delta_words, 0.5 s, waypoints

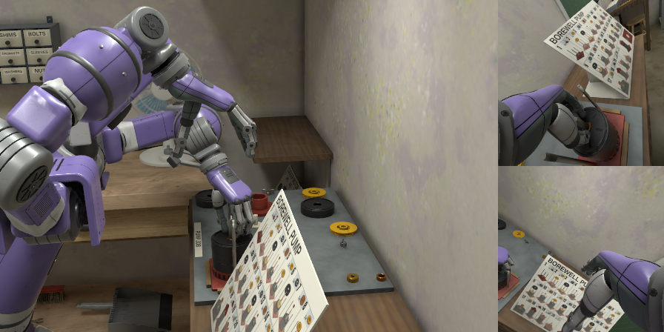R -67 314 989, 0 100 0, 99 0 10, 96, tips 15 -12 123, 21 106 124, 4 106 125, -13 107 122. L -53 584 1251, 0 100 0, -76 0 65, 26, tips 15 -28 123, 24 -68 125, 6 -69 124, -10 -40 64. Base. Camera 707, -1 33 94, 100 3 0

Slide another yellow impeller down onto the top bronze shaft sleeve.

R right 0 L left 1 up 2 tipaway 0 open 7t500506501i500497501m500499501r500500502 B500500500
